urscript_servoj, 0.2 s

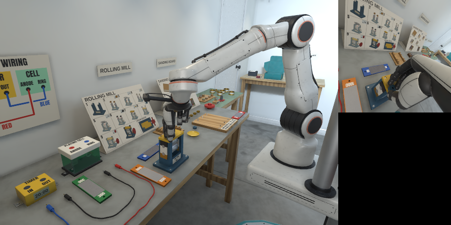R joints -60 15 101 -68 93 90, 442 369 162, 5 -2 -100, 73 -68 5, 11, tips 22 49 176, 36 82 178, 8 82 177, -14 58 84, -30 58 76. Torso joints 498. Base. Camera -59 928 527, 63 -70 -33, -74 -67 0
servoj([-1.0510, 0.2662, 1.7572, -1.1828, 1.6147, 1.5643])
rq_move(234)
set_thumb([0.022, 0.049, 0.176])
set_index([0.036, 0.082, 0.178])
set_middle([0.008, 0.082, 0.177])
set_ring([-0.014, 0.058, 0.084])
set_little([-0.030, 0.058, 0.076])
set_torso([0.498])
set_base([0.000, 0.000, 0.0000])

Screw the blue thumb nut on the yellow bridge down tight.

servoj([-1.0489, 0.3069, 1.7015, -1.1897, 1.7017, 1.5840])
rq_move(255)
set_thumb([0.027, 0.092, 0.156])
set_index([0.029, 0.056, 0.167])
set_middle([0.007, 0.062, 0.167])
set_ring([-0.014, 0.059, 0.081])
set_little([-0.030, 0.058, 0.074])
set_base([0.000, 0.000, -0.0002])
